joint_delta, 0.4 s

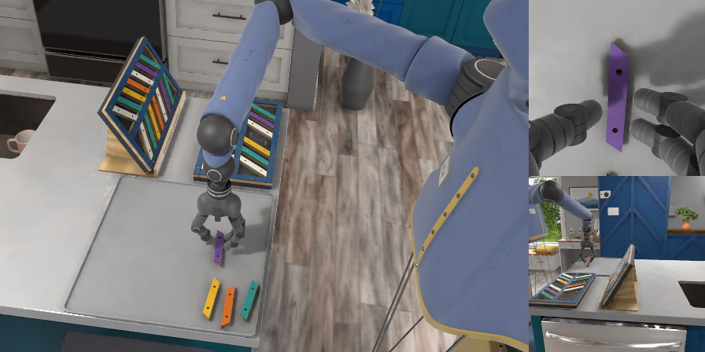R joints 96 33 -113 116 -71 -4 -15, 643 -131 972, -1 -1 -100, -100 -10 1, 26, tips 0 -25 177, 15 24 178, -15 23 178. Torso joints 841. Base. Camera 483 885 2149, 4 -74 -67, -99 -11 6

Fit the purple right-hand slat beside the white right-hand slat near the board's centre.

R481496488489516480491501t500500500i500500500m500500500 T505 B500500500
